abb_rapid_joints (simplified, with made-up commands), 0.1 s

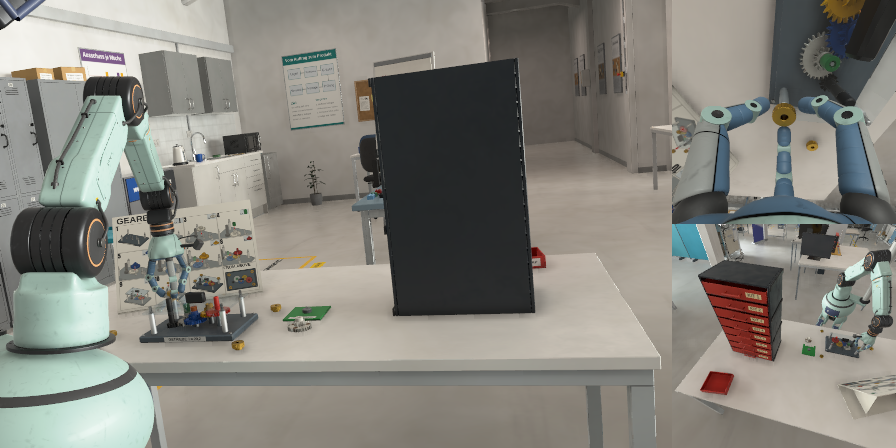R joints -40 37 92 -9 44 -137, 395 349 92, 0 0 -100, -100 -5 0, 38, tips 0 -27 147, 23 14 147, -23 14 146. Torso joints 205. Base. Camera -524 -1008 472, 75 64 -16, 63 -77 -12
MoveAbsJ [-39.5,36.9,91.6,-9.3,44.1,-136.8], v10, fine, tool0;
g_MoveTo 38.1;
Set_thumb [0.0,-27.1,146.9];
Set_index [23.1,13.8,147.0];
Set_middle [-23.4,13.6,146.4];
Set_torso [205.3];
Set_base [0.0,0.0,0.0];

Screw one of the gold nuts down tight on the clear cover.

MoveAbsJ [-39.6,36.9,91.6,-9.4,44.2,-162.5], v10, fine, tool0;
g_MoveTo 37.4;
Set_thumb [0.0,-26.6,146.5];
Set_index [23.0,13.7,147.0];
Set_middle [-23.2,13.4,146.4];
Set_base [-0.1,-0.1,0.0];
